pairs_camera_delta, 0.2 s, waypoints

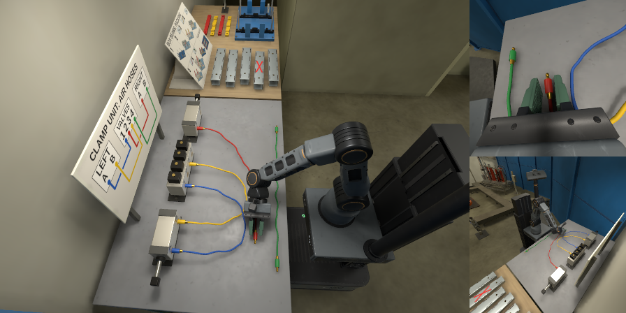R 76 269 901, -7 100 -7, -100 -7 6, 24. Base. Camera 924, -2 -57 -82

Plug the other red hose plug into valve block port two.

position x=+0 y=+5 z=+4 rotation rx=-0.1 ry=+0.0 rz=+0.0 | base forward=+0 left=+0 turn_left=+0.0
